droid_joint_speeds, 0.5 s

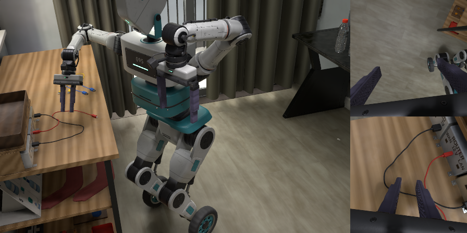R joints 108 92 -110 136 -97 59 9, 393 -280 95, 41 30 -86, 59 -80 1, 33. L joints -1 136 11 84 135 -100 4, 368 451 361, 0 0 -100, 0 -100 0, 128. Torso joints 284. Base. Camera 1106 1209 991, -59 -62 -52, -71 71 -4

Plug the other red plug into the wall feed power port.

[0.18, 0.22, -0.15, -0.17, 0.80, 0.37, -1.85, 0.72, 0.00, 0.00, 0.00, 0.01, 0.00, 0.00, 0.00, 0.00, 0.001, 0.000, 0.000, 0.000]
